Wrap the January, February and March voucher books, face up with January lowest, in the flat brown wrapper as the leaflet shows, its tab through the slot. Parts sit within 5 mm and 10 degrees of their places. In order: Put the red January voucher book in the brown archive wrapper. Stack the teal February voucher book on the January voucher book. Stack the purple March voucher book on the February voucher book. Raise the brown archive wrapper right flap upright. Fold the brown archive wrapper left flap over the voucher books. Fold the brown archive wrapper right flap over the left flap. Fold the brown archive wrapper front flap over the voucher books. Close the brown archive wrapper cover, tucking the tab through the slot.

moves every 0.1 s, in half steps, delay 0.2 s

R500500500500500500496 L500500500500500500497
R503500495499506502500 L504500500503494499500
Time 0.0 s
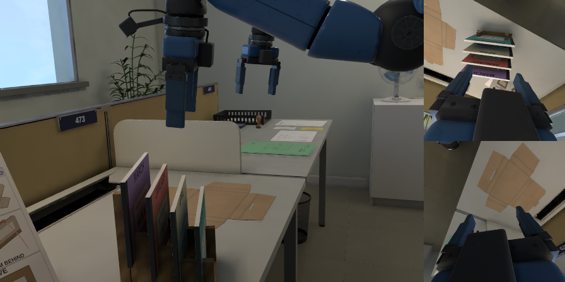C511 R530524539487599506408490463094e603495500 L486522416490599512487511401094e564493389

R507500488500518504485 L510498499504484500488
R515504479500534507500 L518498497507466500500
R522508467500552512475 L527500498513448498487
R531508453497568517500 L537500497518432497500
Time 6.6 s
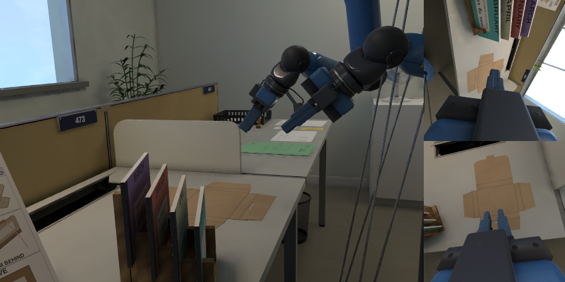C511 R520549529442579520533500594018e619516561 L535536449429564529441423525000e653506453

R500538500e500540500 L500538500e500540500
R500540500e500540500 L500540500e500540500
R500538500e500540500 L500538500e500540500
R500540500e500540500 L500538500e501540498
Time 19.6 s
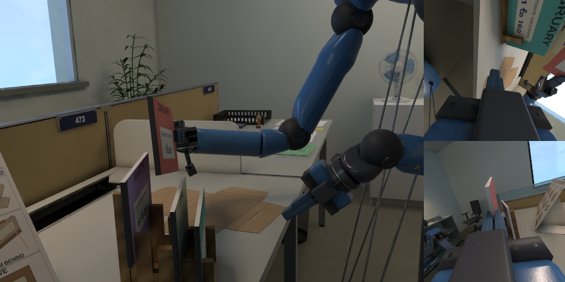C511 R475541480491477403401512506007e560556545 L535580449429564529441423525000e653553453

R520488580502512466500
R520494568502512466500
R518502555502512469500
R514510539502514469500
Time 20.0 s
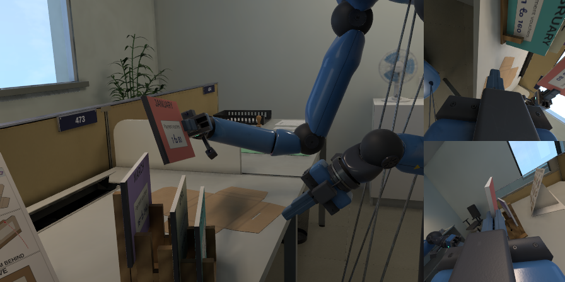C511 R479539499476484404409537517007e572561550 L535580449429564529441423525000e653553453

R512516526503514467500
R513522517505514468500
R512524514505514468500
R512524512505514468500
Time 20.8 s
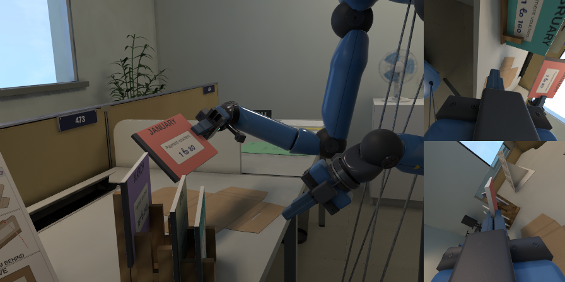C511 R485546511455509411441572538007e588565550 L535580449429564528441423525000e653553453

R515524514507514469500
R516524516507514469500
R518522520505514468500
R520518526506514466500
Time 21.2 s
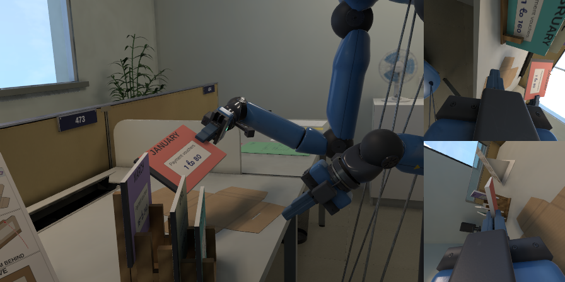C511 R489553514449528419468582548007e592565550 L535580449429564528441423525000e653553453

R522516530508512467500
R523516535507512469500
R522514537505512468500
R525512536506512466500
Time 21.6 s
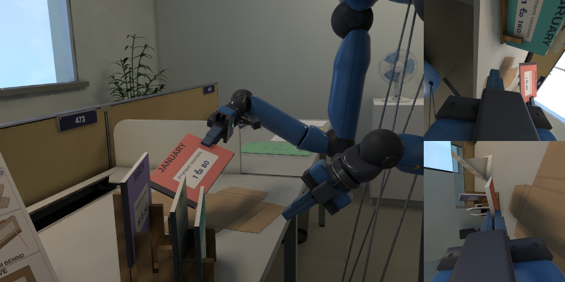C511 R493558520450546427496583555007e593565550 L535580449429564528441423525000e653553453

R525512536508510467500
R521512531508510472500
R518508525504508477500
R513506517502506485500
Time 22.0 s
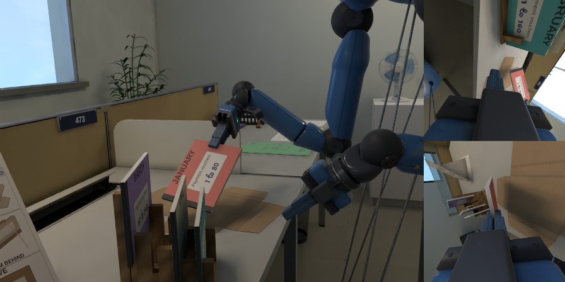C511 R499561528458563434522577560007e590565551 L535580449429564528441423525000e653553453

R507504511502504492500
R504500505
R502498501
R500498500498500499500
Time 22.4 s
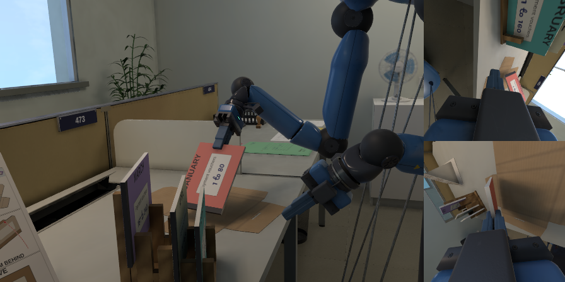C511 R501563533463570439535571561007e588565551 L535580449429564528441423525000e653553453

hold
R500498500500500500500
hold
R501500498
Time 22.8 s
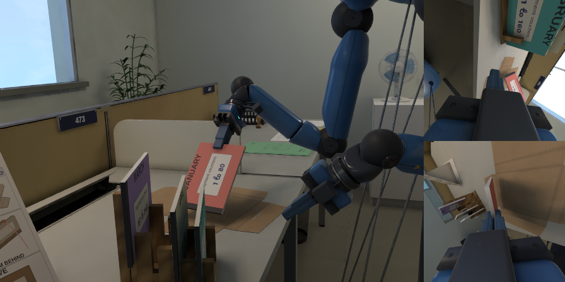C511 R502563533464570439536571561007e588565552 L535580449429564528441423525000e653553453

R502508497
R502518497
R500526496
R500528496500502500500
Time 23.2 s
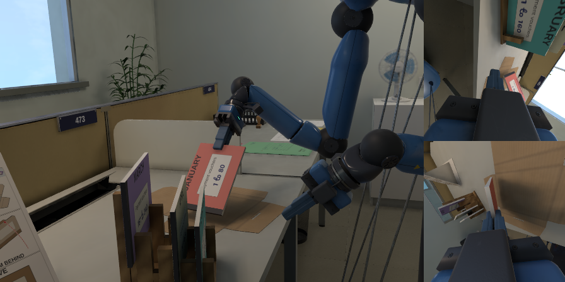C511 R502564533464571439536571561007e589565551 L535580449429564528441423525000e653553453

R501520498
R501512498500502500525
R500504500
hold
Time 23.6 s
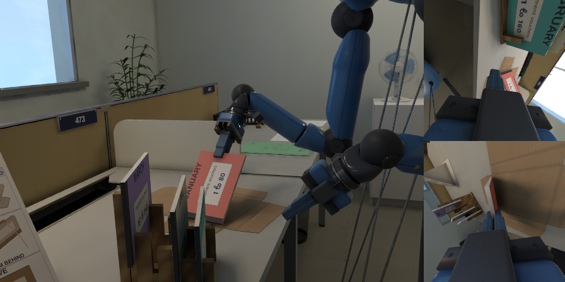C511 R502570532464571440536570561007e592565550 L535580449429564528441423525000e653553453

hold
R500500500
hold
R502500501
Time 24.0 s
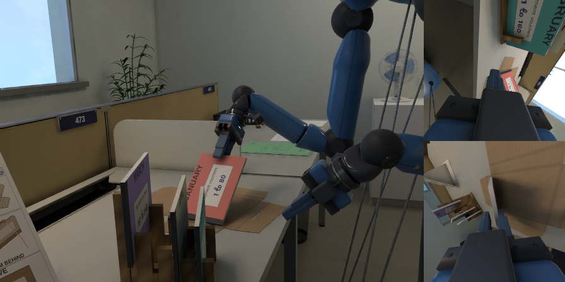C511 R502571532463571440537571560018e592565550 L535580449429564528441423525000e653553453

R505508508
R510518515503498499500
R516534524504498498500
R520546533505500496500
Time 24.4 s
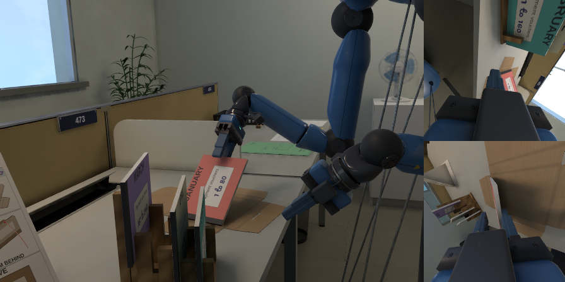C511 R502571533463571440537571561032e593565550 L535580449429564528441423525000e653553453

R520554533508502495500
R517556529508500495500
R517560526508500495500
R514560523508500495500
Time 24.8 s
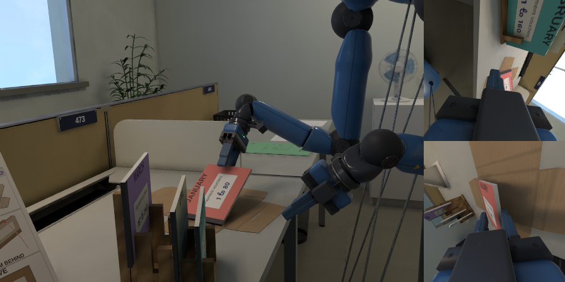C511 R505579538465573442538568563032e597566549 L535580449429564528441423525000e653553453

R511556516507500497500
R508548514507500497500
R506536513
R507522511503500499500
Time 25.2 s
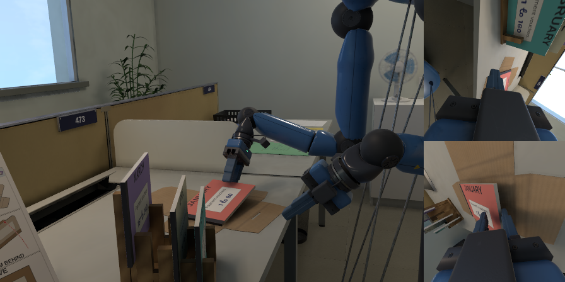C511 R509594544468578446540563567032e601566548 L535580449429564528441423525000e653553453

R508506514503500499500
R510494515
R507490511
R504494505
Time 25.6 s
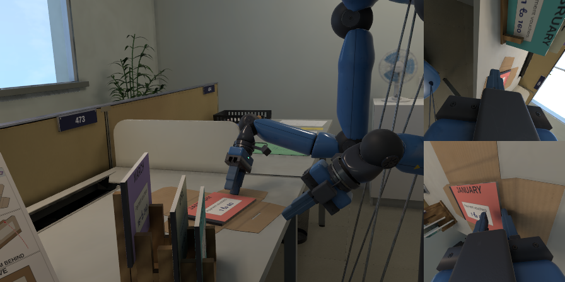C511 R511600547469580448541560568032e602566547 L535580449429564528441423525000e653553453

R502498501
hold
hold
R499492497
R498486492499496502500
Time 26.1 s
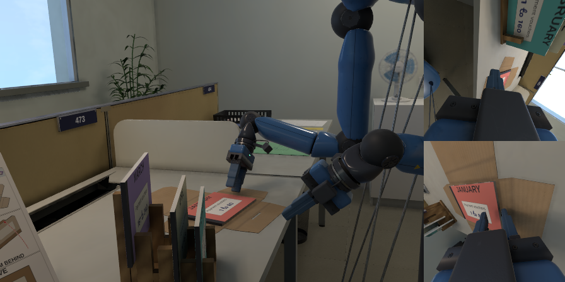C511 R512598548469580448541560569032e602566547 L535580449429564528441423525000e653553453

R495480478497486510500
R490476459495476516497
R484474434492464525500
R479472415487452534500
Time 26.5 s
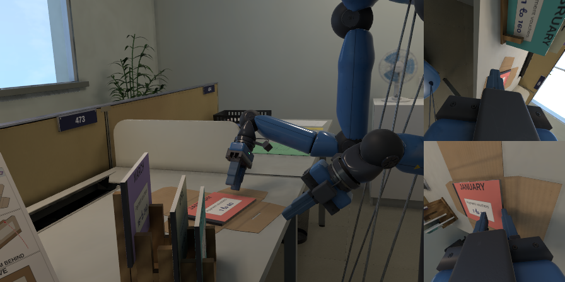C511 R511596546469578446535562570032e602566548 L535580449429564528441423525000e653553453

R477472402484446542500
R477474395484444546500
R475474394482448550500
R474472396479450555497
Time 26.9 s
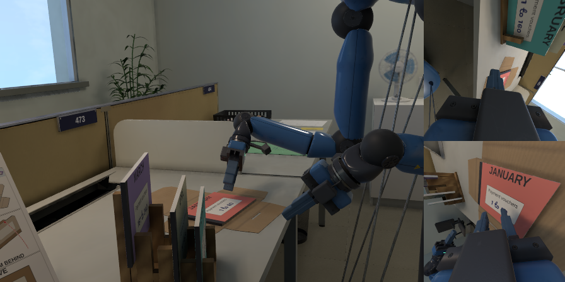C511 R507590528472566430495572570029e599566549 L535580449429564528441423525000e653553453

R477474395479454558500
R477474395478458559500
R476472397475462562500
R475472398474466563500
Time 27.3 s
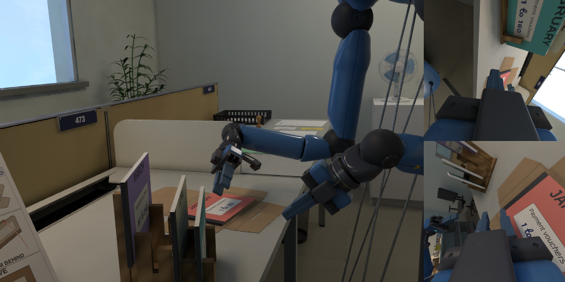C511 R502585507480548414448569551026e592565549 L535580449429564528441423525000e653553453

R476474399474472563500
R477474402474476563500
R481476416476480556500
R485480432479486546500
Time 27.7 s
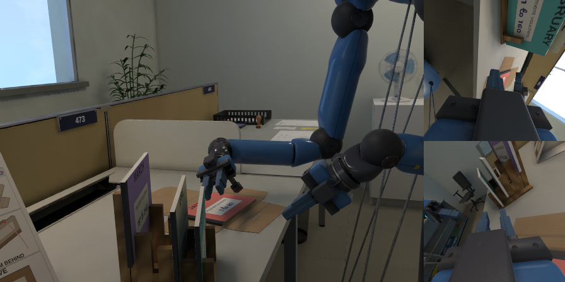C511 R496578481490520402408536517026e582564546 L535580449429564528441423525000e653553453

R489488456486492531500
R494494475491496518500
R497496489
R499498497499500502500
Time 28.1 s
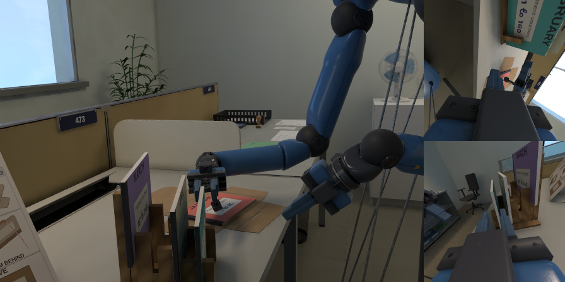C511 R493574466498502400400504502026e571561542 L535580449429564528441423525000e653553453

R500500500
hold
hold
R500500493
R500500481
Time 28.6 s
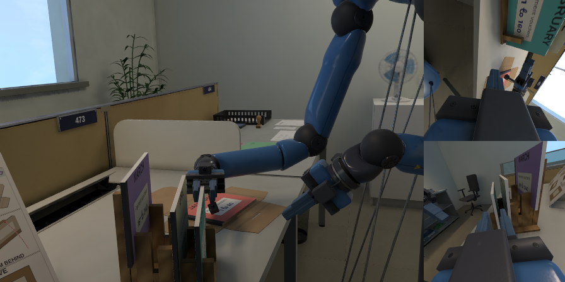C511 R492574465498500400400500502026e570560541 L535580449429564528441423525000e653553453

R498498468
R497498458
R498498457
R499498460
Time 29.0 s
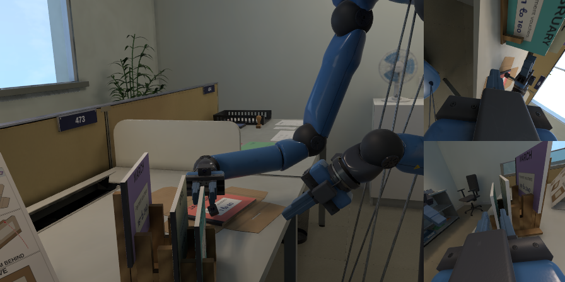C511 R492574460499500400400500501026e569560540 L535580449429564528441423525000e653553453

R499500467
R501500475
R500498484
R501500491
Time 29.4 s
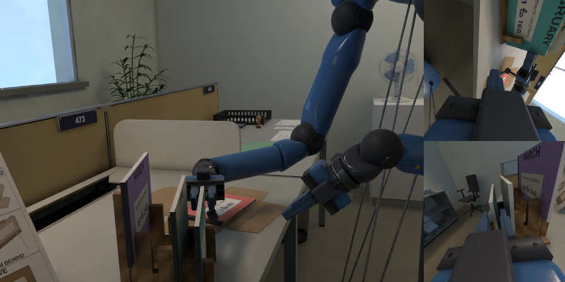C511 R492574451499500400400500501026e567558536 L535580449429564528441423525000e653553453

hold
R500500500
R500500500499500502474
hold
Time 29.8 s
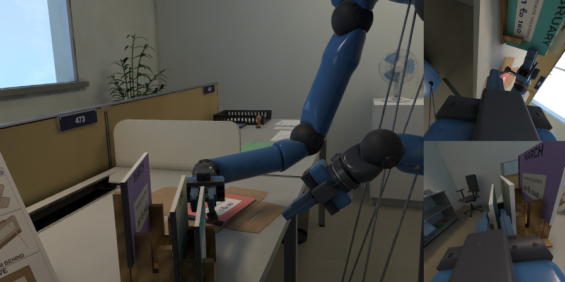C511 R492574449499500400400500501026e566558535 L535580449429564528441423525000e653553453

hold
R500498500
hold
hold
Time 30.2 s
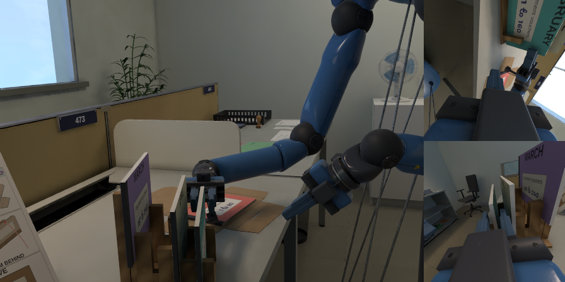C511 R492574449499500400400499501026e566558535 L535580449429564528441423525000e653553453

hold
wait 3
R501494503
R500488507
R501474514498500499500
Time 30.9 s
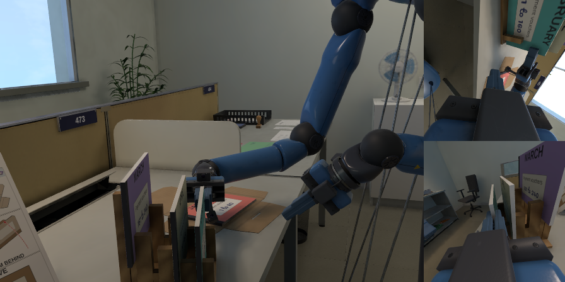C511 R492574449499500400400499501007e566558535 L535580449429564528441423525000e653553453

R501462526
R501450540496500500500
R502444555493500500500
R501444564493500500500
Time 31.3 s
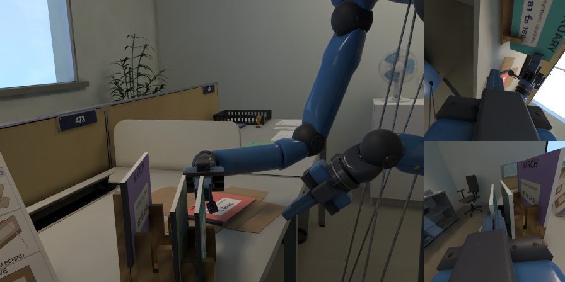C511 R492568454498501400400500502007e568559537 L535580449429564529441423525000e653553453

R500446566493500500500
R502454555
R502466539
R501480522496500500500
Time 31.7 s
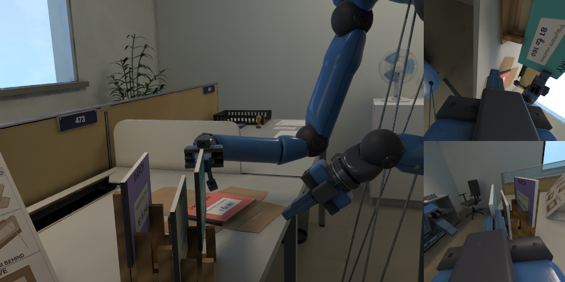C511 R492556468498497400400500502007e571561542 L535580449429564529441423525000e653553453

R499490509
R501494503497500501500
hold
hold
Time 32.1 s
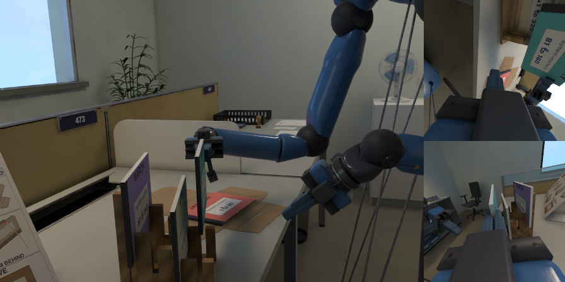C511 R492552472498496400400500502007e572561544 L535580449429564528441423525000e653553453

R501498510498502496500
R504496521498502492500
R509492536499504483500
R511490551500508477500
